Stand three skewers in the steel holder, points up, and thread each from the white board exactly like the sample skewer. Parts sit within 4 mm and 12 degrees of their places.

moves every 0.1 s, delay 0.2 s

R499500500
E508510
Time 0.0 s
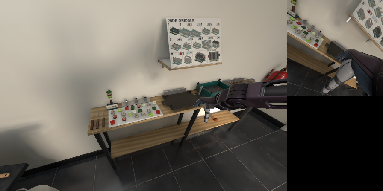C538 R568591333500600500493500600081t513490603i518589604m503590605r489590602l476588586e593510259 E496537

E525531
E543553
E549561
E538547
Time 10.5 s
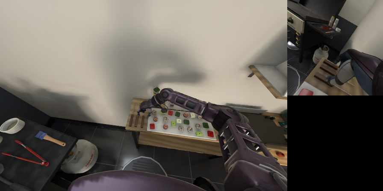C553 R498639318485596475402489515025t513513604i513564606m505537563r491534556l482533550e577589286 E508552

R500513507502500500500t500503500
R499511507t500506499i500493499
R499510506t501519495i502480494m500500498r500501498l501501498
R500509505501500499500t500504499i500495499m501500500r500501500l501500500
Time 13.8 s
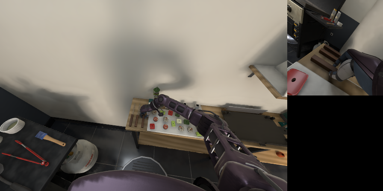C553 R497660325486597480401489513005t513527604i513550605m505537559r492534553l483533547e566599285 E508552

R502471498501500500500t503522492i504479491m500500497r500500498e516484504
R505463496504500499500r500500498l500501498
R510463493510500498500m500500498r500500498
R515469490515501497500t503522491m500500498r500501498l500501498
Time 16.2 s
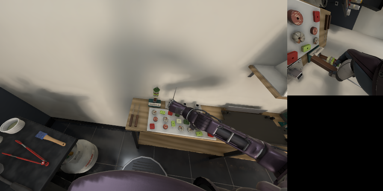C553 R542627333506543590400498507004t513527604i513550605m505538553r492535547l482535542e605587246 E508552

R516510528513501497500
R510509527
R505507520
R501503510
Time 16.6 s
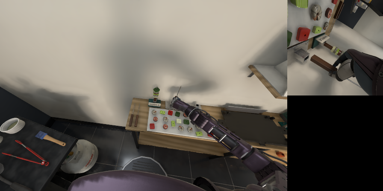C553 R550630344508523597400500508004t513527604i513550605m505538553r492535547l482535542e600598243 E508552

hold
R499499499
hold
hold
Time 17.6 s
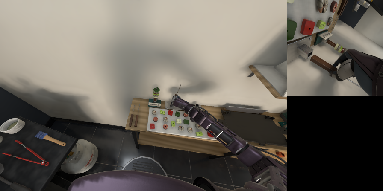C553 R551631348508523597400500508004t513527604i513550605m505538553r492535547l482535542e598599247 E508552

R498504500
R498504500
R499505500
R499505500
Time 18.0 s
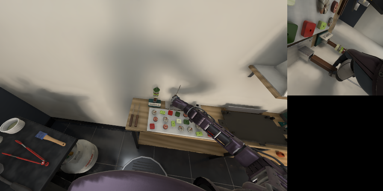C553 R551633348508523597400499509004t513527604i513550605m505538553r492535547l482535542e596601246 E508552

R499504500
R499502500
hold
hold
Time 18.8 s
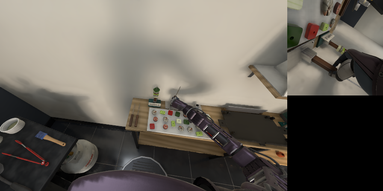C553 R551636348508523597400498509004t513527604i513550605m505538553r492535547l482535542e595603246 E508552

R499510500
R499504499
hold
hold
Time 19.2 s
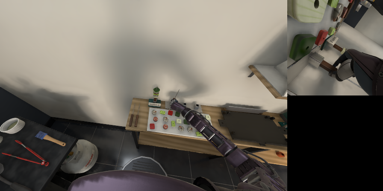C553 R551642348508523597400498509004t513527604i513550605m505538553r492535547l482535542e591607246 E508552

hold
Rt502511497i502489496
Rt501500500i500499500
Rt500498500i500502500
R499499498t500496500i500504500
R497494488500499500500t500492499i500510499m500500502r500500501l500500501
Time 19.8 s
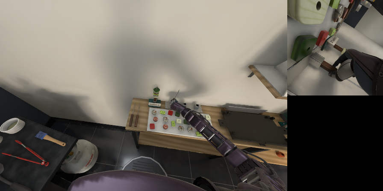C553 R551642348508523597400499509006t513526605i513550605m505538553r492535547l482535542e591607246 E508552

R493488476499499500500t500499500i500502500m500501503
R486486470494499500500t499500500i499501500m500498506r500499505l500498504
R479487471489499501500m500498506r500499504l500499503
R473492477484499501500t500501500m500498504l501499504
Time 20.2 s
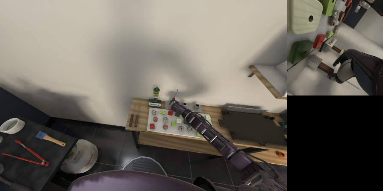C553 R550640343508523597400499508015t513520604i513558605m505538554r492535548l481535543e593606242 E508552

R470495482481498502500m500499503r500500502l500500503
R469498485479498502500m500500502
R470499485479498502500r500500502
R469500486479498501500m500501501r500500503l501499502
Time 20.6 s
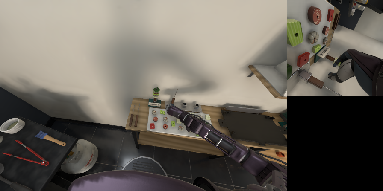C553 R540637334506542591400499507011t513522605i513556605m505536560r492534552l482534547e600597245 E508552

R468500487479498501500m500501501
R467501490479498501500
R468503492479498502500m500500501
R470503495479499502500
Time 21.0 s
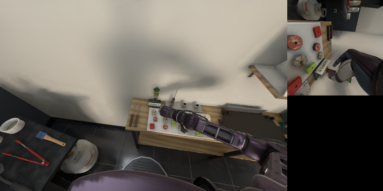C553 R528638327503566575400498505012t513522605i513556605m505536562r492534555l482533550e601589257 E508552

R472504498479501502500
R473505500479502502500
R472506501479502502500
R472506502479501502500
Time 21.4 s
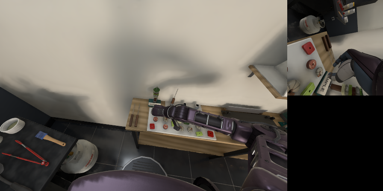C553 R516640324501585553400498505011t513522605i513556605m505536562r492534556l482533550e595586271 E508552

R472507503479501502500
R472508504479502502500
R472510505479502502500
R472510505479502502500
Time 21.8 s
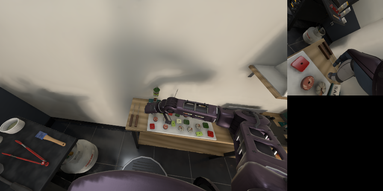C553 R506643324499597526400497508011t513522604i513556605m505536562r492534556l482533550e585584283 E508552

R473509505480502502500
R474508504481502502500
R476508504483502502500
R482506502487501502500
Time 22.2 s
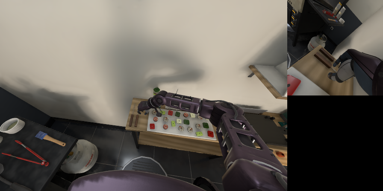C553 R495648326497600497401498512011t513522604i513556605m505536562r492534556l482533550e572586291 E508552

R489503501492501501500
R495501500
hold
hold
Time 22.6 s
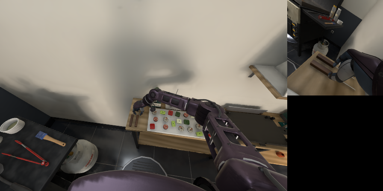C553 R488650326494597478401498514011t513522604i513556605m505536562r492534556l482533550e562589294 E508552

hold
hold
R498507499
R498514499
R498517499500499500500
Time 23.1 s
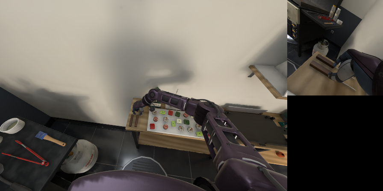C553 R487650326494597478401498514011t513522604i513556605m505536562r492534556l482533550e561589294 E508552

R498515499
R498511499
R499506499
hold
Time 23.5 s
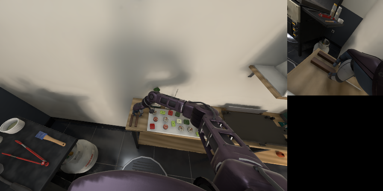C553 R487657326495597478401498513011t513522604i513556605m505536562r492534556l482533550e558593293 E508552

hold
R500502500
R501504500
R501505499
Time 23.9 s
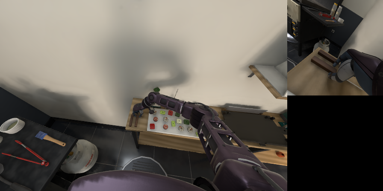C553 R487658326495597478401498513011t513522604i513556605m505536562r492534556l482533550e558594293 E508552

R501505499
hold
hold
R499500499
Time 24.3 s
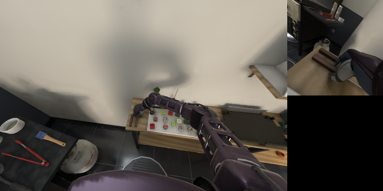C553 R488660326495597478401498514011t513522604i513556605m505536562r492534556l482533550e557595292 E508552

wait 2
Rt500505500i501495500
hold
Rt500505500i501495500
Rt500505500i500496500
Rt500504499i500495499
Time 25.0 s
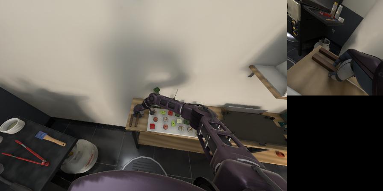C553 R488660326495597478401498513007t513525605i513553606m505536562r492534556l482533550e557595292 E508552

Rt501509497i501490497m500500498r500500498l500500498
Rt501513495i502486494m500500497
Ri502487495r500500497l501500498
Rt501515495i502486495m500500497l501500498
R499493499t502521492i504481492r500500498
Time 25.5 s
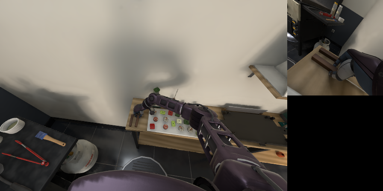C553 R488660326495597478401498514004t513527604i513551605m505536561r492534554l482533549e557595292 E508552

R499483499t502523491i504479491m500500497r500500498l500500498
R503471499502500499500r500500498l500500498
R509463496505500499500m500500497r499500498e527476504
R517462492510500499500r499500498l500500498e537472500
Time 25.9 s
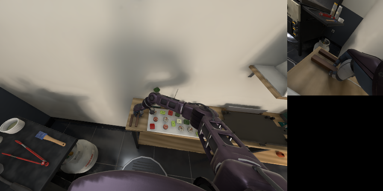C553 R488657326495597478401498513004t513528604i513550605m506537558r492534552l483533547e559594292 E508552

R526470488515500498500i504478490m500500498r500500498
R532475485518500497500
R534478484519499498500t503522491m500501498r500501498l500501499
R533478484520499498500
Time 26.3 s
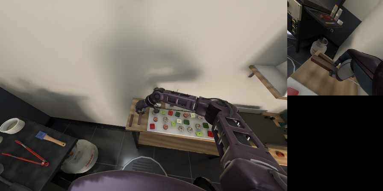C553 R494644324497600491401498513003t512528604i513550605m506537555r492534549l482533544e572584292 E508552

R533479485520500497500
R533480487520500497500
R533482489519500497500
R533485492519500497500
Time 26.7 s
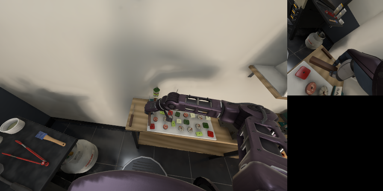C553 R508635319500598519401498513004t512528604i514550605m506538553r492534548l482534543e590577282 E508552

R534487495519500497500
R535489499520499497500t505522491r500501499l500501499
R536492502520499497500
R536495506520500497500
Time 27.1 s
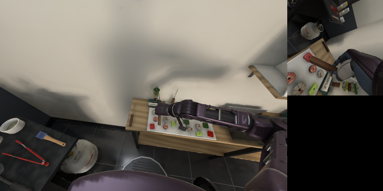C553 R522628317503590544401498512004t512528604i514550605m506538553r492534548l482534543e602575268 E508552

R537497510520501497500
R538500513520501497500
R539502516520500497500
R538504519520500497500
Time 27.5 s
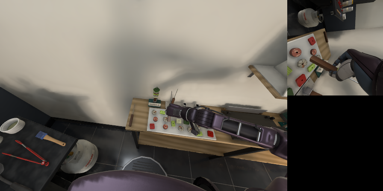C553 R537625320506574567401498511004t513528604i514550605m506538553r492535547l482535542e609573252 E508552

R539505521520500497500
R538506522520500497500
R538506522520500497500
R537508523519500497500
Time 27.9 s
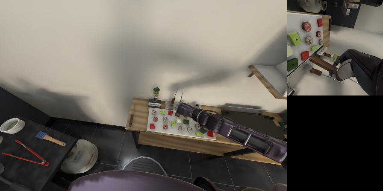C553 R553626328508552585401499511004t513528604i514550605m506538553r492535547l482535542e611576242 E508552

R534509526518501497500
R525510528513501498500
R515510527
R506506520
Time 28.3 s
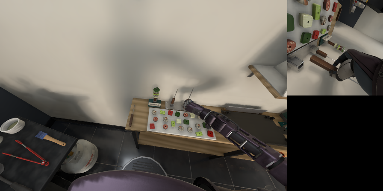C553 R568628338509528595400500510004t513528604i514550605m506538553r492535547l482535542e606590235 E508552

R501502510t505522491r500501500
hold
hold
hold
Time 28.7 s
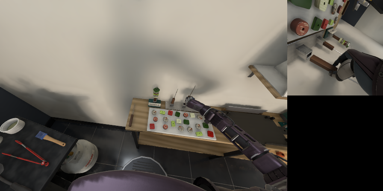C553 R573631345510523597401500510004t513528604i514550605m506538553r492536547l482535542e602595240 E508552

hold
hold
hold
R499501500501500499500
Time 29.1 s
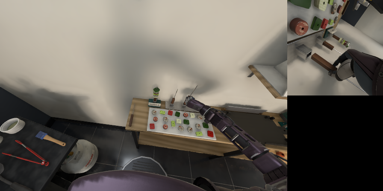C553 R573631346510523597401500510004t515528604i514550605m506538553r492536547l482535542e602595240 E508552

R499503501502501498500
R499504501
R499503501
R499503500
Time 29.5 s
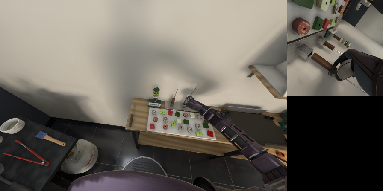C553 R573632346511521597401501511004t515528604i514550605m506538553r492536547l482535542e601596240 E508552

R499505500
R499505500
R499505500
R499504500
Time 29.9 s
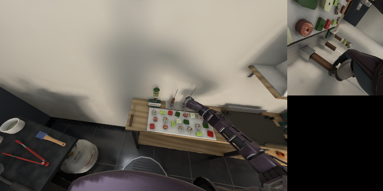C553 R573634346511521597401501511004t515528604i514550605m506538553r492536547l482535542e600597240 E508552

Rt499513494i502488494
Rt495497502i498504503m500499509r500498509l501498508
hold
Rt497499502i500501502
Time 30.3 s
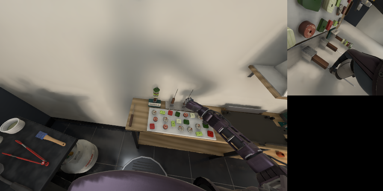C553 R573635346511521597401501511000t517535602i514542603m506538553r492536547l482535543e600598241 E508552

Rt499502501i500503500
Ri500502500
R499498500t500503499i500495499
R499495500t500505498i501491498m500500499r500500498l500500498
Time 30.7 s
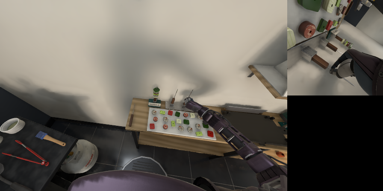C553 R573635346511521597401501511000t513534604i514546605m506537562r492534556l482533550e600598241 E508552

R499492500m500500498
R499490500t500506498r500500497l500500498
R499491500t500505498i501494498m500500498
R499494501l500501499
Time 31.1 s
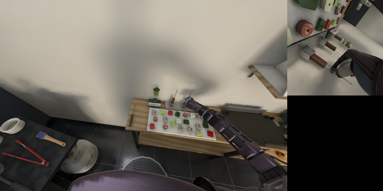C553 R573633346511521597401501511000t513536604i514543605m506537561r492534554l482533549e600597240 E508552

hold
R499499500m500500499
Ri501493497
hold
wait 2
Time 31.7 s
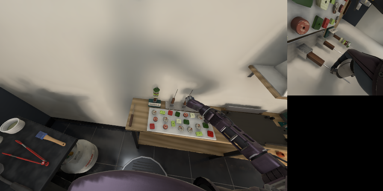C553 R573631346511521597401501511000t512535604i514543605m506537559r492534552l482534547e601596240 E508552

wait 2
R499500500500499500500t501503499i501496499
Rt501495500i500505500m500500502r500500501l500500501
Rt500487500i499513500m500500504r500500502
Rt500486501i498514500l500500501
Rr500500502l500500501
R499499500
